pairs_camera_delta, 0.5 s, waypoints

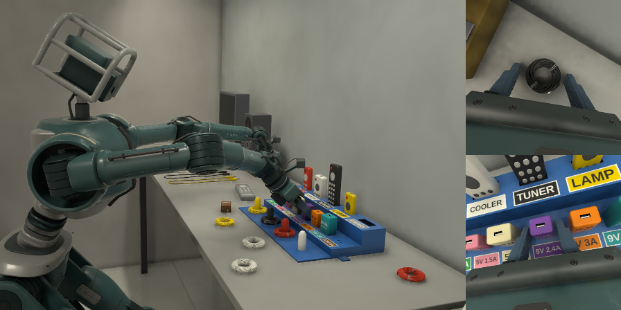R 215 166 1352, 65 67 36, 31 19 -93, 42. L 178 95 1873, 37 82 43, 55 17 -82, 76. Base. Camera 463, 2 -98 -19

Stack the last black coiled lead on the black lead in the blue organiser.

R: position x=+0 y=+0 z=+0 | L: position x=+1 y=+2 z=+0 rotation rx=+0.0 ry=+0.0 rz=-0.1 grip=-40 | base forward=+0 left=+0 turn_left=+0.0
